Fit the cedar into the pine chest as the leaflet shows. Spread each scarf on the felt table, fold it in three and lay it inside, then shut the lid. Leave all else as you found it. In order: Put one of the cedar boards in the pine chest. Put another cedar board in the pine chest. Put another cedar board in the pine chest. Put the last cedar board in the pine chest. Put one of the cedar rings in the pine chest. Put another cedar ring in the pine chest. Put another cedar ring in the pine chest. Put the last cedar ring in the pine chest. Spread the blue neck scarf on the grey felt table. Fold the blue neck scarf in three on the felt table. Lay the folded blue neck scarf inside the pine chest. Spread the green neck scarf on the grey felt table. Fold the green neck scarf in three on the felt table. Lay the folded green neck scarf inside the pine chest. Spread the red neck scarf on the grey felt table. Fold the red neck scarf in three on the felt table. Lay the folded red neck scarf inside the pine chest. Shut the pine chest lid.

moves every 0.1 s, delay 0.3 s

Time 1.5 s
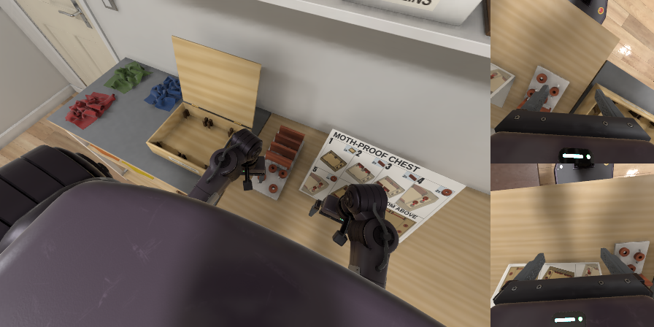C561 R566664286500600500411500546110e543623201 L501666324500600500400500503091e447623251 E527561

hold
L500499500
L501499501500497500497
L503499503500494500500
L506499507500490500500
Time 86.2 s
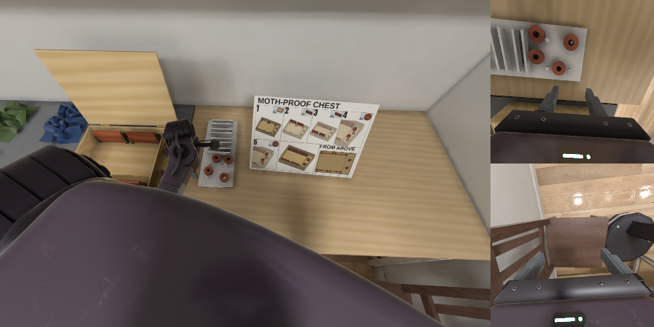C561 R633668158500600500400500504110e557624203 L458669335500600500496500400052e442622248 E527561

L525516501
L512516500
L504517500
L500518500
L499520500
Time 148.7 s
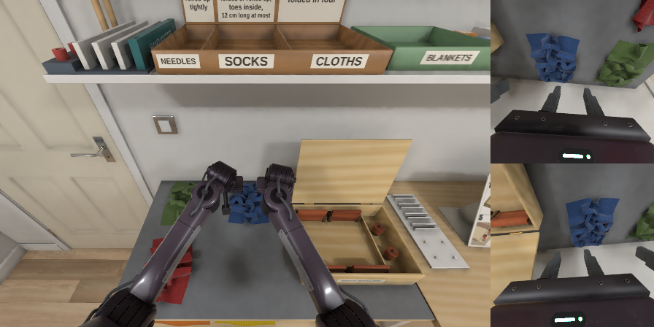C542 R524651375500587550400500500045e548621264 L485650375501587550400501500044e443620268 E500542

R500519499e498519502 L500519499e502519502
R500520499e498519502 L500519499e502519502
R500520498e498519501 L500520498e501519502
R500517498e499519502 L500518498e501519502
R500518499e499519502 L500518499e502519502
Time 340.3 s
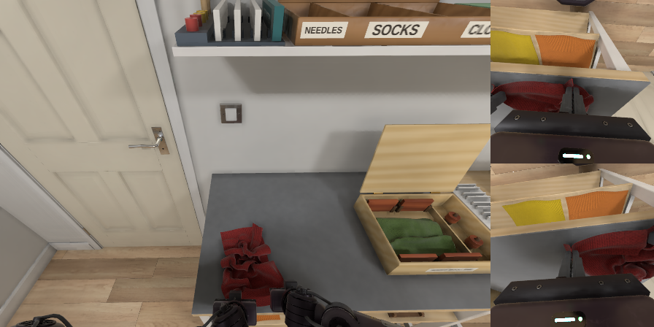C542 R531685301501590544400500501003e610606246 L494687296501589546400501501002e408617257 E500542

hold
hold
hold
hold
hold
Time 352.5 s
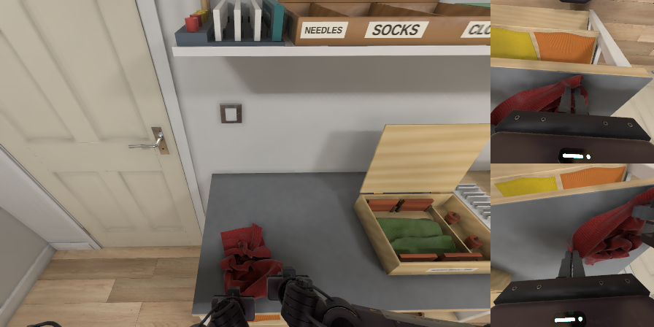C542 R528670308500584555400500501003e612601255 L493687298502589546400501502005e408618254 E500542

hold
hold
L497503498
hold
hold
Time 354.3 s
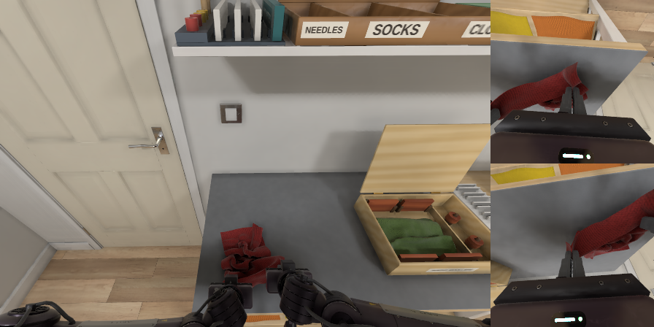C542 R528665312501582558400500501003e612601256 L491675305501585552400500501002e405613261 E500542

R499484516503500500500 L498482517504500500500
R499483515503500500500 L499481518504500500500
R499481516504500500500 L499481518504500500500
R499482517504500500500 L499481519504500500500
R500482518504500500500 L499482519504500500500
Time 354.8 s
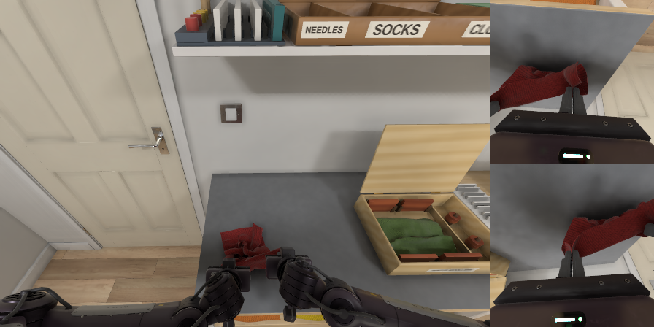C542 R528658319501579562400500501003e611602255 L490666314501581559400500501002e404610265 E500542

R500483517503500499500 L500482519504500500500
R499482517503500500500 L500482519504500500500
R500482517504500500500 L500482519504500500500
R500482516504500500500 L500481520504500500500
R500481517504500500500 L500481519504500500500
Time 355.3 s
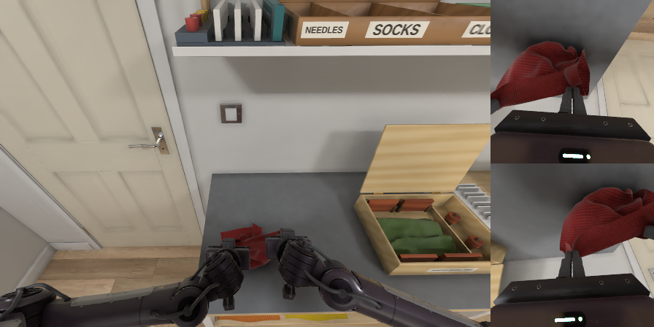C542 R527648329501575566400500501003e609606253 L489656325501577564400500501002e404609266 E500542

R499482516504500500500 L499482519504500500500
R500481517504500499500 L499481519504500499500
R500478518504501500500 L500480519505500499500
R500477519505501500500 L500478519505500500500
R499477519506500500500 L500477520505500500500
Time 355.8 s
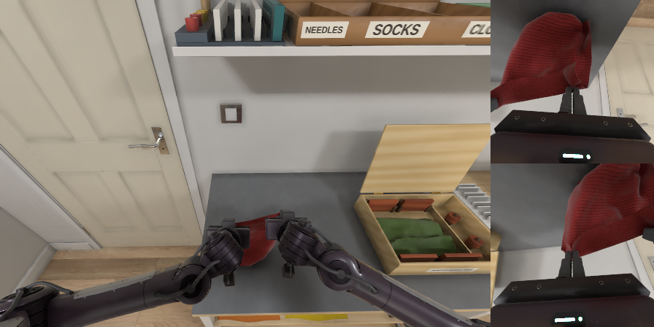C542 R527639339501570571400500501003e605609253 L489646336501572570400500501002e406610267 E500542

R500476519506500500500 L500476520505500500500
R500475518505500500500 L500475519506500500500
R500475518505500500500 L500475519506500500500
R500476518506500500500 L500474519506500500500
R500475519506500499500 L500474519506500500500
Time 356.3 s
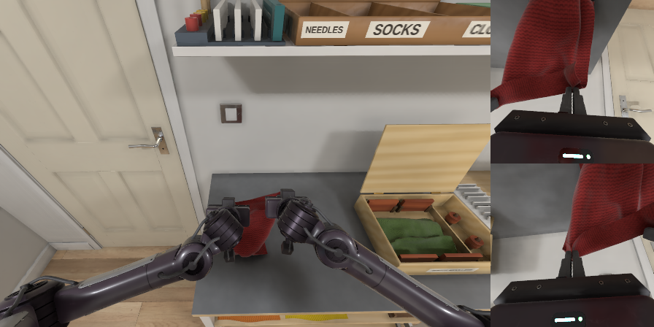C542 R527626349501563578400500501003e601611257 L489634347501565576400500502002e408610269 E500542

R500475519505500499500 L500474519506500500500
R500476518505500500500 L500475519505500500500
R500476518506500500500 L500475519505500500500
R500475518506500500500 L500475519506500500500
R500475518505500500500 L500475519506500500500
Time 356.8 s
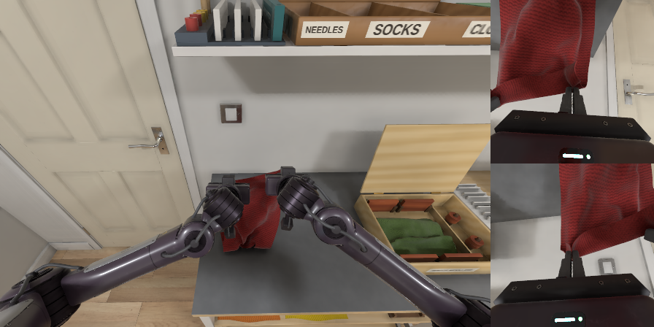C542 R527613360501556583400500501003e597611263 L490620358501557582400500502002e410608274 E500542

R500475518505500500500 L500474519506500499500
R500476519506500500500 L500474519506500499500
R500476519506500500500 L500475519506500500500
R501477519505500500500 L500476519505500500500
R500478518505500500500e496490515 L500477519505500500500
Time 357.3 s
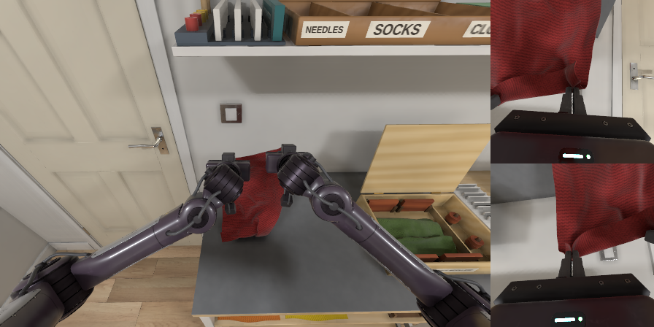C542 R528600371501547588400500501003e593609270 L490607370501548588400500501002e414606278 E500542

R500479518505500500500 L500477519506500500500
R501479519505500500500 L500477520506500500500
R499479519505500500500 L500478520505500500500e508492510
R500479519505500500500 L500479520505500500500
R500480519505500500500 L500479520505500500500
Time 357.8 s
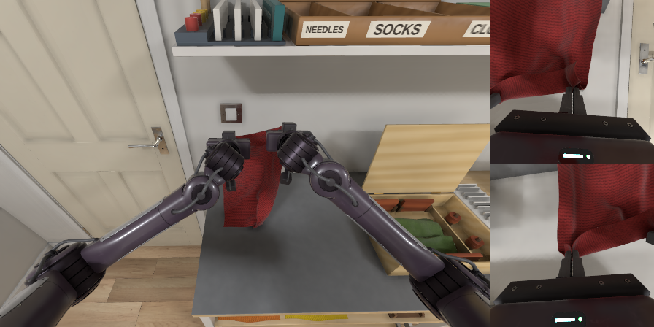C542 R528588382501538592400500501003e591604277 L490594381501539592400500501002e418603283 E500542

R500480519505500500500 L500479519505500500500
R500479518505500500500 L500479519505500499500
R500480518505500500500 L500479520506500499500
R500480519505500500500 L500479520506500500500
R500479519505500500500 L500478520505500500500
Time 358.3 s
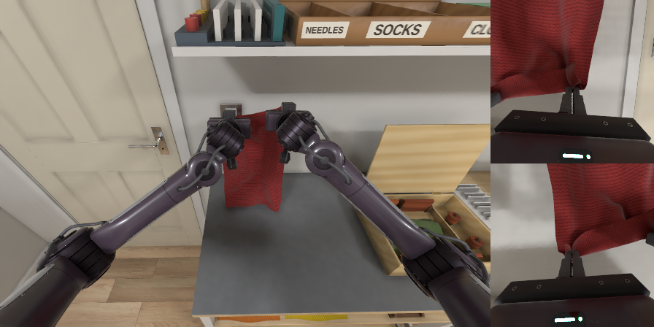C543 R528578393501530595400500502003e589599284 L490583393501530595400500501002e422599289 E500542

R500480518505500499500 L500478519505500500500
R500481517505500499500 L499480518505500500500
R500484514504500500500 L500484515504501500500
R499488509503500500500 L500488510503501500500
R500493504502500500500 L499493504502500500500
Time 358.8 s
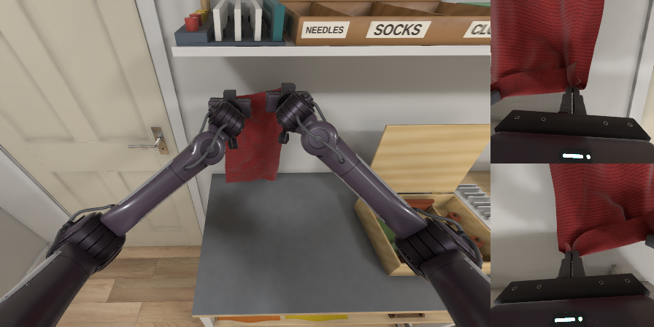C543 R528567405502521598400500502003e585592290 L490572405501521598400500501002e427594293 E500542

hold
L499498498
hold
hold
hold
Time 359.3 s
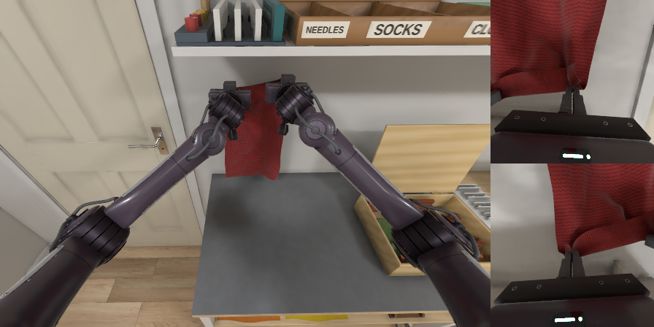C543 R528563409501518598400500501003e584589292 L490568409501517598400500501002e429591295 E500542

hold
hold
hold
hold
hold
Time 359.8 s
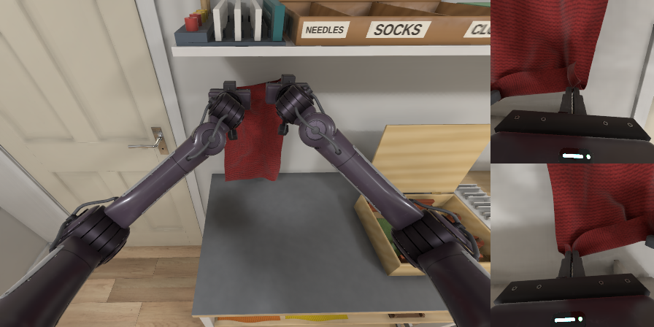C543 R528564409501518598400500502003e584589292 L490568409501517598400500501002e429591295 E500542

hold
hold
hold
hold
hold
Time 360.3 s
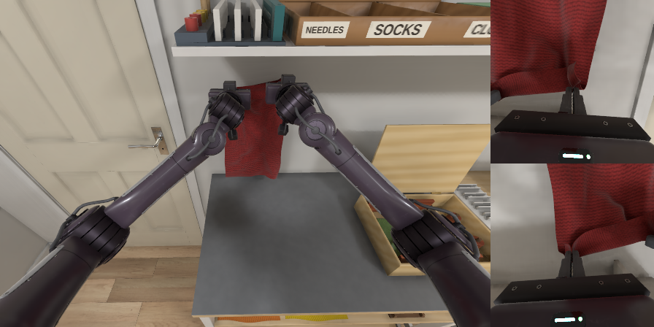C543 R528564409501518598400500502003e584590293 L490568409501517598400500501002e429591296 E500542

hold
hold
hold
hold
hold
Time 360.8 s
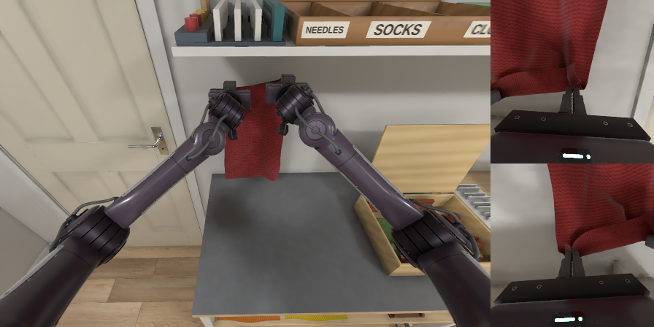C543 R528564409501518598400500502003e584590293 L490568409501517598400500501002e429591296 E500542

hold
hold
hold
hold
hold
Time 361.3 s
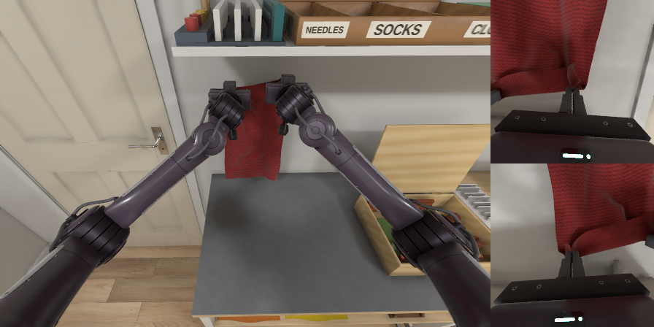C543 R528563409501518598400500502003e584590293 L490568409501517598400500501002e429591296 E500542

hold
R499501501 L500501501
R499504505 L500504505
R500507509499500500500 L500507509499500500500
R500509512498500500500 L500509512498500500500
R499509512 L500510512
R500510511499500500500 L499511510499500500500
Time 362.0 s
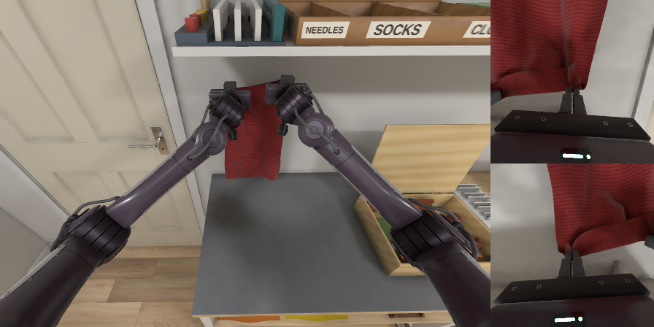C543 R528564410502518598400500502003e583589293 L490569411501518598400500501002e430591296 E500542

R500511507498500500500 L499512507498500500500
R499513504498500500500 L500512504498500500500
R500515500498500500500e498500501 L500514500498500500500
R500516497497500500500 L499516497497500500500
R500516493497500500500 L499517494497500500500
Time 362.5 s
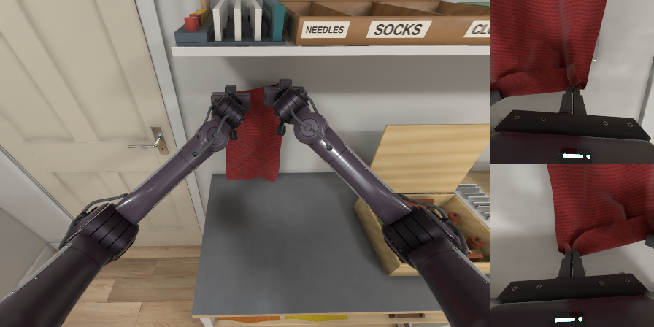C543 R528571417501521598400500502003e579589294 L490576417501521598400500501002e435591296 E500542

R499517490497500500500 L499517490497500500500
R499518485496500500500 L499518485496500500500e495507496
R499518481495500500500 L499518482496500500500
R500518479495500500500 L499518479495500500500
R500517479496500500500 L499517479495500500500
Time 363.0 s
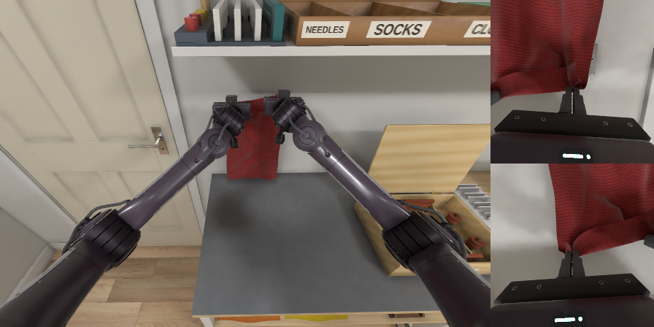C543 R528580415501526597400500501003e580592292 L490585416501526597400500501002e434594295 E500542

R500517479496500500500 L500517479496500500500
R499518479495500500500 L499518479496500500500
R500518479495500500500 L499518479495500500500
R499518479496500500500 L499518479495500500500
R499518479496500500500e506506491 L499518479496500500500
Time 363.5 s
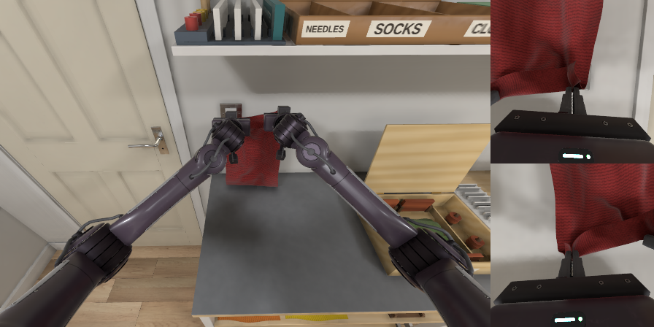C543 R528590405501534594400500501003e584598287 L490595405501534594400500501002e429599290 E500542

R499518479495500500500 L499518479496500500500
R500518479495500500500 L500518479495500500500
R499518478496500500500 L500518479495500500500
R500518478496501500500 L499518479496500500500
R500518479495500500500 L499518479496500500500
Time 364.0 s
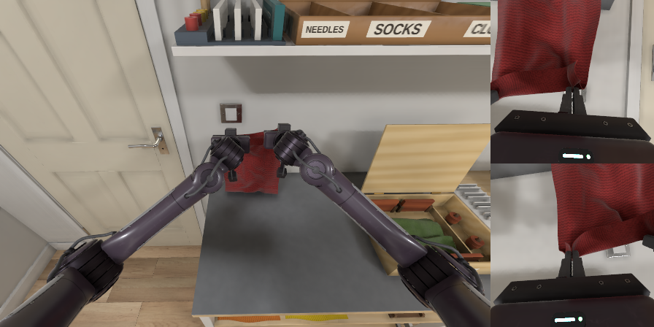C543 R528601393501543590400500501003e588604279 L490606393501543590400500502002e425606283 E500542

R499518479495500499500 L499518479495499501500
R499518479496500500500 L499517479495499501500
R500518479496500500500 L500518479496500500500
R500518478495500500500 L500518479496500500500
R499517478495500500500 L499518479495500500500
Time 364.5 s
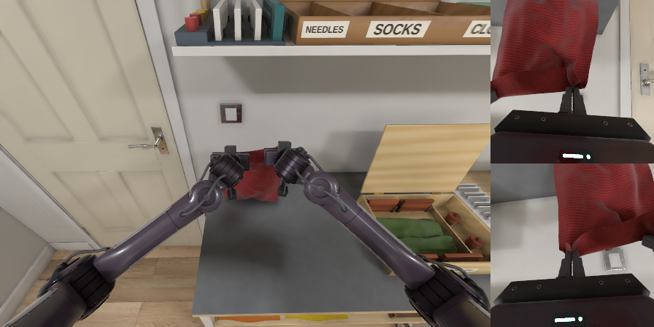C542 R528611383501550586400500501003e590608274 L490615384501550587400500501002e422609279 E500542

R499518479495500500500 L499518479495500500500
R499518479496500500500 L500518479495501500500
R499518479496500500500 L500518479495502500500
R500518478495501500500 L499517479496503500500
R500518478495501500500 L499517479496502500500
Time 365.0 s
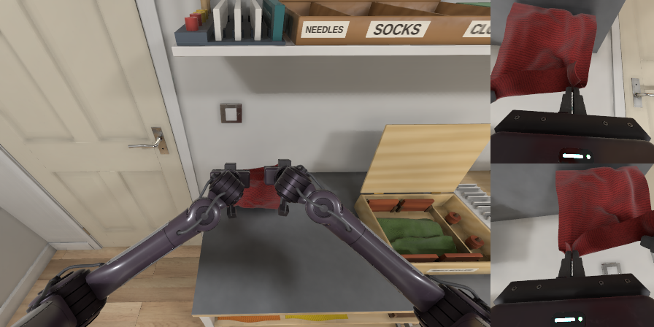C542 R528622370501558581400500501003e592612265 L490627372501558581400500501002e419613272 E500542

R499518479495500500500 L500517479495502500500
R499518479495500500500 L500518479495503501500
R499518478495500500500 L500518479495503501500
R500518478495500499500 L500518479495502500500e497505487
R500518478495500499500 L500517479495502500500
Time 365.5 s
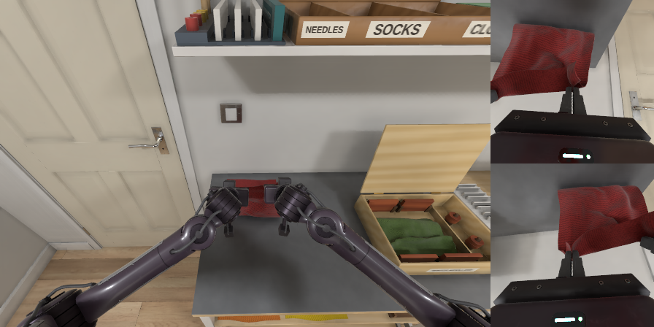C542 R528631360501565576400500501003e594614260 L490636362504565576400500505002e417617266 E500542

R499518479495500500500 L500517479495503501500
R499518478495500500500 L500518479495503501500
R499517478495500500500 L500517479496502500500
R500518479496500500500 L499517479496502500500
R500518479495500500500 L499518479495502501500
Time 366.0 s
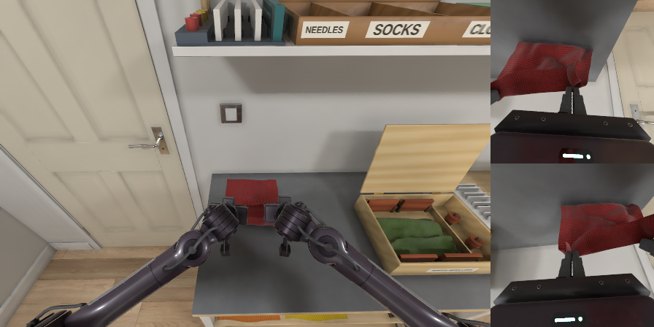C542 R527642349501572570400500501003e596616253 L490646351507572569401500510002e415620258 E500542

R499518478495500500500 L500518479495503501500
R499518478495500500500 L500517479495503501500
R500518478495500500500 L500517479495502501500
R500518479495500500500 L500517479495503501500
R499517480496500500500 L500517480496504501500
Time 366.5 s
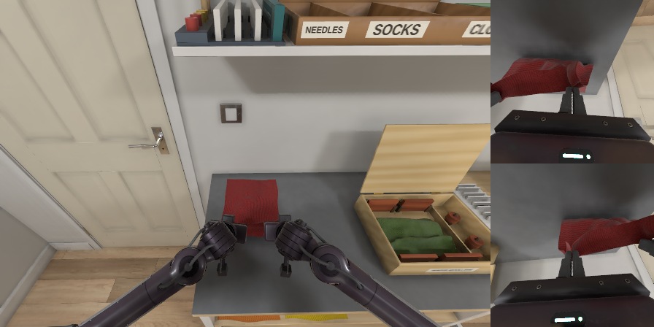C542 R527652338501578563400500501003e598617247 L490656340509578562401500515002e413622250 E500542

R499516481496500500500 L500515482496504500500
R499516481496500500500 L500514484496505500500
R499516481496500500500 L500513485496505501500
R500515482496500500500e503498496 L500513485496505501500
R500515482496500500500e503499496 L500514484496506501500
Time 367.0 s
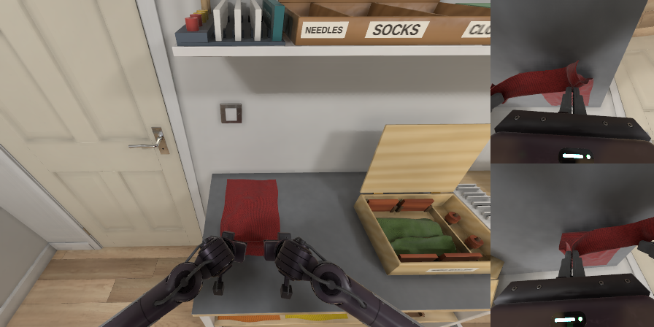C542 R527662327501583556400500501003e600616243 L490665329512583555402500521002e413623243 E500542

R499515483496500500500e501500495 L500514485497506501500
R499516482496500500500e500501493 L500513485497506501500
R499515482496500500500 L499513484496506502500
R499515482496500500500 L500513484496505502500
R500514483497500500500 L500512485497505501500
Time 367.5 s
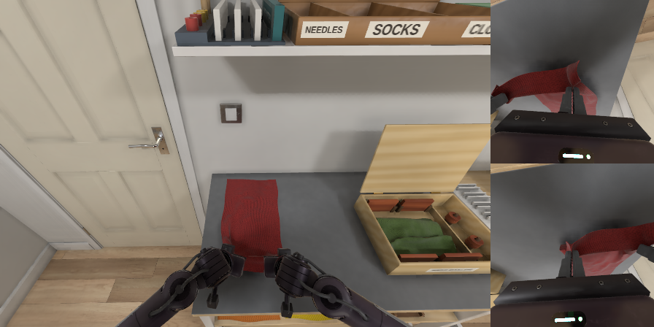C542 R527670318501587549400500501003e602615240 L490673322516587547405500531002e414624235 E500542

R500513484498500500500 L500511487498505501500
R500511486498500500500 L499509488498504501500
R499509487498500500500 L500507489498503501500
R499508487498500500500 L500507489498503500500
R500508488 L500507488499503500500
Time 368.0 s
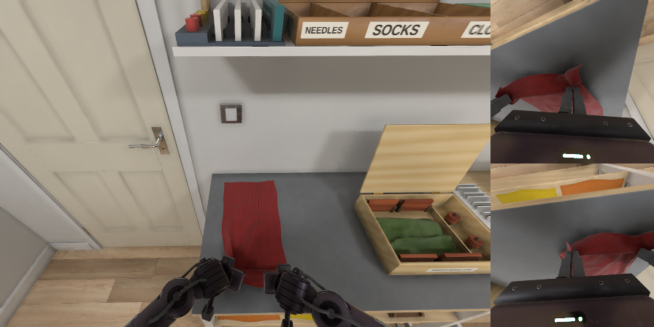C542 R527679309501590544400500501003e603614238 L490680314518590540409500540002e414624231 E500542

R500507490499500500500 L499505491499503501500
R499505493499500500500 L500503494
R499502495 L500502496499501500500
hold
hold
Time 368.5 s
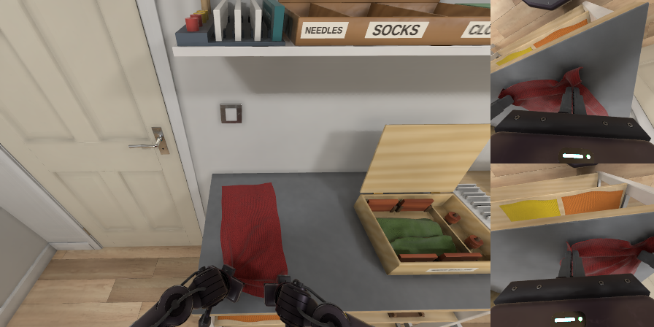C542 R527683303501591541400500501003e604613238 L490684309519591537411500546002e412624229 E500542

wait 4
R499499499
hold
hold
hold
R499501497 L500501499
R500503493 L499503499
R500504491 L498504499
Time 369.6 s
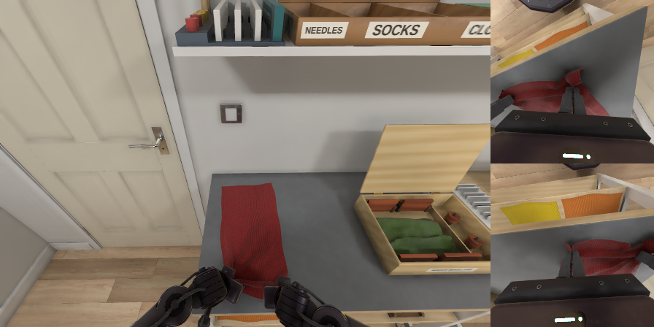C542 R527684302500591541400500501003e604613238 L490684308519591536411500546002e413624228 E500542

R499505491 L499504499
R500505493 L499504499
R500504495 L499504499
R500503497 L500503499
R500502499500500500510 L500502498500500500510
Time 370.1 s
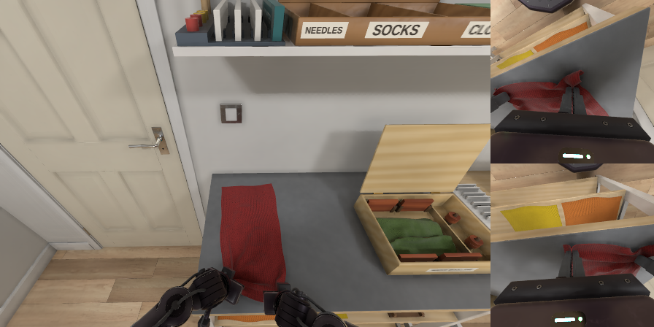C542 R526686299500591541400500501003e605612240 L489686308519591536411500546002e412624229 E500542

R502502499500500500507 L498502498500500500507
R504502499499500500515 L496502497500501501515
R506502499499500499500 L495503496
R506502498500500499523 L495501497500500500517
R505501498 L495501496
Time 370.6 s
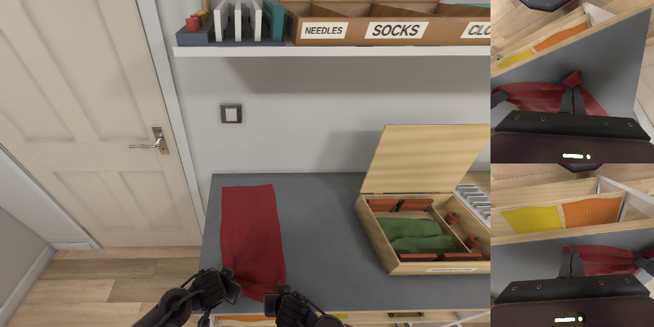C542 R527687298500591541400499501003e606612240 L489687308519591536411500546009e412623229 E500542

R506501499500500500523 L495501496499500500525
R505501499 L495501497
R505501499500500499508 L495501497500500500512
R505501499 L494501497
R504501499 L495501497
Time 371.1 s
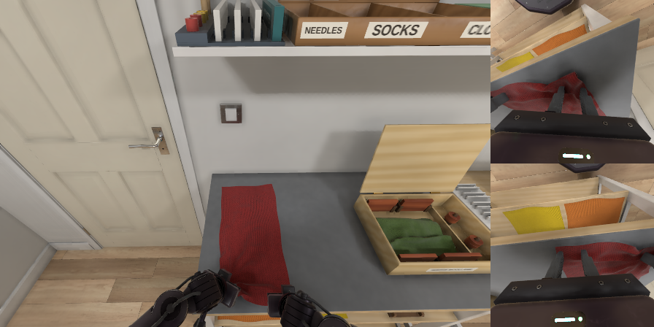C542 R530687298500591541400499501034e607611239 L487687307519591536412500547034e410623227 E500542

R503501499
L498501498
R502498499 L499498498
R502494499500500500497 L499494498500499501497
R500489500 L500489499501497500500
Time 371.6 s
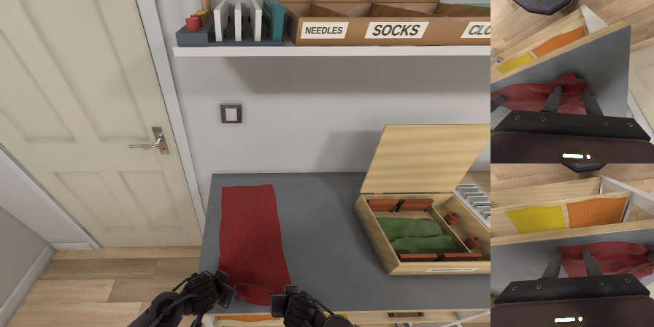C542 R531687298500591541400500501042e609610238 L485687306520591536412500547042e409622226 E500542

R500486499502500500496 L500485498501494499496
R500485500 L499485496502489499500
R499486500502500500500 L499486495503485499500
R499489500503500500500 L498489493502483499500
R500492500 L498492492502483499500
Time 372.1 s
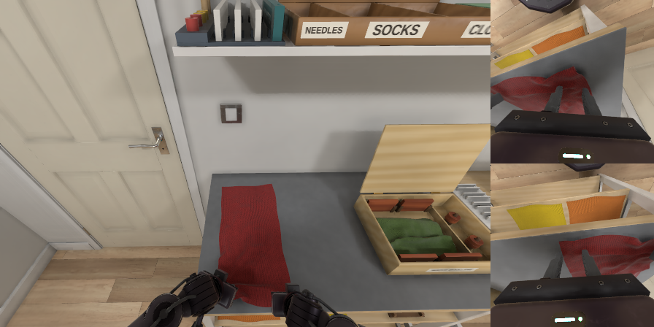C542 R532682298501591542400500501038e610608238 L485682305517591539408500540038e408621225 E500542

L498496492502483500500
L497499493501484500497
R500500499501500500500 L497500495500491500500
L499500497500497500497
L500500498500499501497
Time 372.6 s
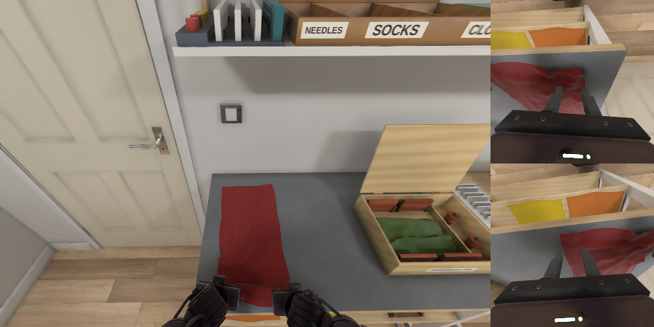C542 R532678298500589545400500501038e612606240 L484678302505589546401500510038e402618237 E500542

L500500499500500501497
hold
hold
R499499499
hold
